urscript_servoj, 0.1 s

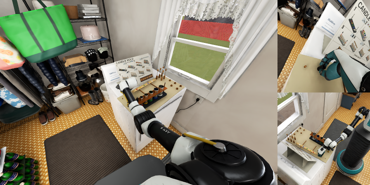R joints 46 -2 53 -5 -62 7, 668 -199 960, 1 0 -100, 100 -9 1, 9, tips 15 35 124, 24 59 125, 6 60 125, -10 40 64, -21 39 58. Torso joints 443. Base. Head -26 43. Camera 50 -8 1555, 66 -33 -67, -44 -90 1
servoj([0.7971, -0.0341, 0.9178, -0.0858, -1.0763, 0.1251])
rq_move(230)
set_thumb([0.015, 0.035, 0.124])
set_index([0.024, 0.059, 0.125])
set_middle([0.006, 0.060, 0.125])
set_ring([-0.010, 0.040, 0.064])
set_little([-0.021, 0.039, 0.058])
set_torso([0.443])
set_base([0.000, 0.000, 0.0000])
set_head([-0.4508, 0.7519])

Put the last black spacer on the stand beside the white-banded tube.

servoj([0.8031, -0.0311, 0.9830, -0.0797, -1.1471, 0.1172])
rq_move(255)
set_thumb([0.017, 0.048, 0.119])
set_index([0.023, 0.052, 0.123])
set_middle([0.006, 0.053, 0.122])
set_ring([-0.010, 0.040, 0.061])
set_little([-0.020, 0.040, 0.054])
set_base([0.000, 0.000, 0.0002])
